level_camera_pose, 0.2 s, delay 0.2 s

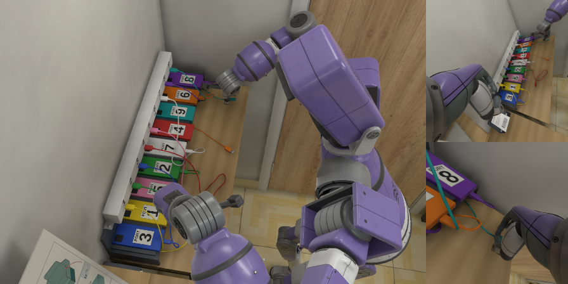R 60 1192 1042, -1 100 -5, 20 5 98, 0, tips 18 38 106, 19 53 109, 6 44 65, -10 42 58. L -70 813 380, 0 100 0, 58 0 -82, 5, tips 17 -32 106, 18 -62 108, 6 -43 74, -10 -41 66. Base. Camera 2078, 0 82 58, 100 0 0
R515798511499600495520505598000t500500500i500500500m500500500r500500500 L482703345500600500558500418005t500500500i500500500m500500500r500500500 B500500500

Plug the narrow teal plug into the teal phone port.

R516802498499600494510506599000t500503499i501496498 Lt500500501i500500499
